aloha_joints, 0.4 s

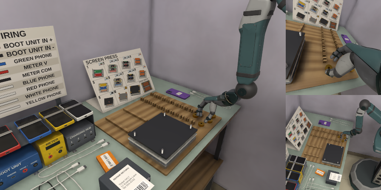R joints -1 52 137 -50 33, 475 39 62, 15 33 -93, 91 -41 0, 40, tips 15 19 124, 24 74 125, 6 74 125. Torso joints 742. Base. Camera 83 735 563, 68 -57 -46, -63 -77 1
[-0.019, 0.901, 2.385, -0.873, 0.570, 0.42, 0.015, 0.019, 0.124, 0.024, 0.074, 0.125, 0.006, 0.074, 0.125, 0.742, 0.000, 0.000, 0.000]

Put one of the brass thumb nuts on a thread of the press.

[-0.020, 0.934, 2.348, -0.847, 0.489, 0.42, 0.015, 0.019, 0.124, 0.024, 0.074, 0.125, 0.007, 0.075, 0.125, 0.742, 0.000, 0.000, 0.000]
